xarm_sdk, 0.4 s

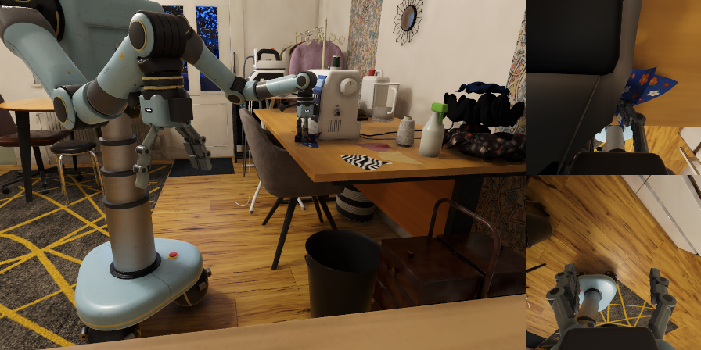R 636 -242 844, 3 0 -100, 0 -100 0, 104. L 469 520 749, 0 0 -100, 71 -71 0, 3. Camera 1071 -567 1032, -56 76 -33, 80 60 0
right.set_servo_cartesian([636.0, -241.6, 844.4, 179.9, -2.0, 0.0])
right.set_gripper_position(850)
left.set_servo_cartesian([469.1, 520.2, 749.1, 180.0, -0.2, 44.9])
left.set_gripper_position(22)

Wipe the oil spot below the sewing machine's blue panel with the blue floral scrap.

right.set_servo_cartesian([636.6, -241.4, 843.9, 179.9, -1.9, 0.0])
left.set_servo_cartesian([462.2, 528.1, 746.3, 180.0, -0.1, 45.0])
left.set_gripper_position(46)
